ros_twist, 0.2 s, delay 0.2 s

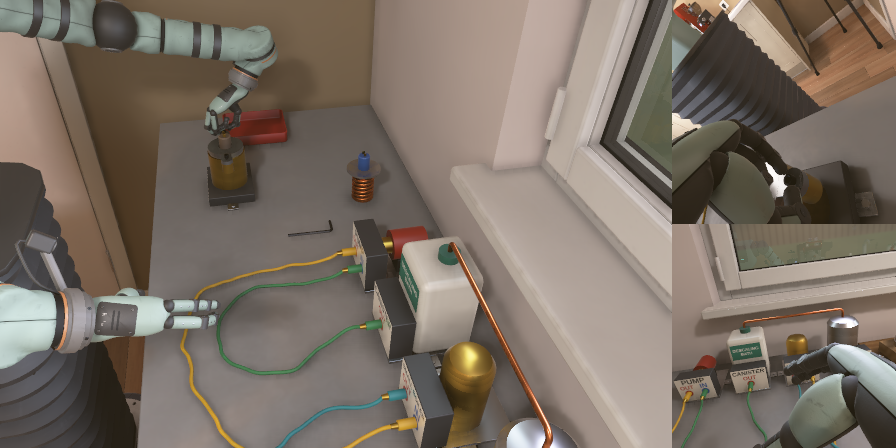R 383 -240 245, 36 70 -61, 89 -45 2, 81, tips 13 -10 103, 18 89 104, 3 90 105. L 462 392 111, 0 0 -100, 86 51 0, 7, tips 15 -25 90, 15 -53 92, 5 -37 62. Base. Camera 473 -740 751, 16 76 -63, 98 -20 1

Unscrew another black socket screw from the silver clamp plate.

right_twist: {linear: {x: 0.000, y: 0.000, z: 0.000}, angular: {x: 0.00, y: 0.00, z: 0.00}}
right_gripper: {position: 0.081}
right_thumb: {thumb_x: 0.000, thumb_y: 0.000, thumb_z: 0.000}
right_index: {index_x: 0.000, index_y: 0.000, index_z: 0.000}
right_middle: {middle_x: 0.000, middle_y: 0.000, middle_z: 0.000}
left_twist: {linear: {x: 0.000, y: 0.000, z: 0.000}, angular: {x: 0.00, y: 0.00, z: 0.00}}
left_gripper: {position: 0.000}
left_thumb: {thumb_x: -0.005, thumb_y: -0.026, thumb_z: 0.000}
left_index: {index_x: 0.000, index_y: 0.025, index_z: 0.000}
left_middle: {middle_x: 0.000, middle_y: 0.000, middle_z: 0.000}
cmd_vel: {linear: {x: 0.000, y: 0.000}, angular: {z: 0.00}}
